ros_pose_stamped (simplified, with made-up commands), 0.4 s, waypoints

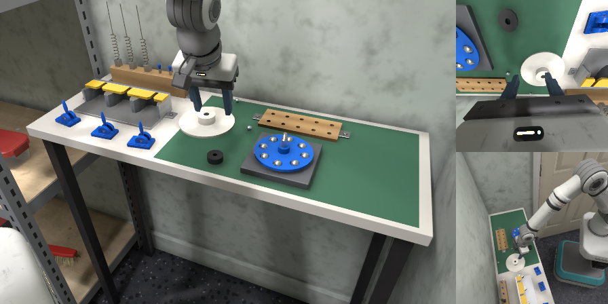R 563 296 825, 24 16 -96, -58 82 -1, 54. Camera 189 -224 1192, 49 63 -60, 78 -63 -2
pose: {position: {x: 0.5626, y: 0.2958, z: 0.8253}, orientation: {x: -0.301, y: 0.942, z: 0.041, w: 0.141}}
gripper: {position: 0.0542}

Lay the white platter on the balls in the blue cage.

pose: {position: {x: 0.5659, y: 0.3317, z: 0.8153}, orientation: {x: -0.283, y: 0.946, z: 0.045, w: 0.149}}
